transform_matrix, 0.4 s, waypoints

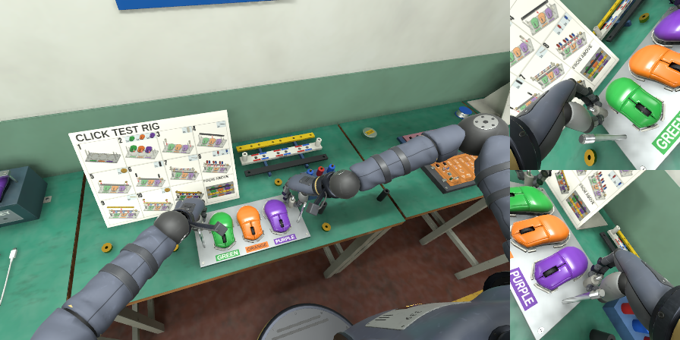R 493 15 44, 1 4 -100, 87 50 3, 12, tips 15 33 124, 24 60 126, 6 59 126, -10 43 56, -22 42 51. L 495 316 45, 1 1 -100, -94 34 0, 11, tips 15 -31 124, 23 -59 125, 6 -56 125, -10 -43 56, -22 -42 51. Base. Camera 144 279 742, 57 -21 -79, -29 -96 5
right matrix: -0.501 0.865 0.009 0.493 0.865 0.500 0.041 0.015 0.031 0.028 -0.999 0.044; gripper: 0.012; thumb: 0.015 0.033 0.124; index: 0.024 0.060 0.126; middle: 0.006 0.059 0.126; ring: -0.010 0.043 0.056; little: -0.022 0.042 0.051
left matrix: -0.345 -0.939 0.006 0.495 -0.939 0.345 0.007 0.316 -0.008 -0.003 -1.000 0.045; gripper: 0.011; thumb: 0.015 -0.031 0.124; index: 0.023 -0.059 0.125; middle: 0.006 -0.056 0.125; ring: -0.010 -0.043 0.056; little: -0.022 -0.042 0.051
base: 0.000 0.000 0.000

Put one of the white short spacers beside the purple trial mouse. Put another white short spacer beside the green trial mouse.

right matrix: -0.501 0.865 0.006 0.493 0.865 0.500 0.035 0.014 0.027 0.023 -0.999 0.051; gripper: 0.000; index: 0.023 0.060 0.125; middle: 0.006 0.059 0.125; ring: -0.011 0.043 0.056; little: -0.021 0.041 0.052
left matrix: -0.341 -0.940 0.016 0.495 -0.940 0.341 0.000 0.316 -0.005 -0.015 -1.000 0.052; gripper: 0.000; thumb: 0.015 -0.032 0.124; ring: -0.011 -0.043 0.056; little: -0.022 -0.041 0.051
